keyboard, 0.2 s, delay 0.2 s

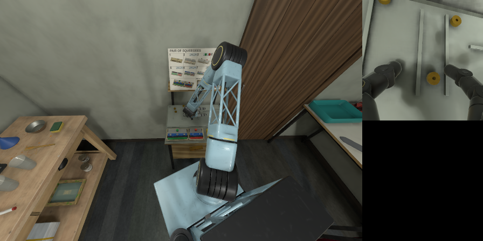R 109 896 804, 16 79 59, 98 -22 3, 72, tips 0 -48 176, 30 125 157, 0 47 178, -30 125 157. Camera 936, 0 78 63, 100 0 0

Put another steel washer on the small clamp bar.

> s1
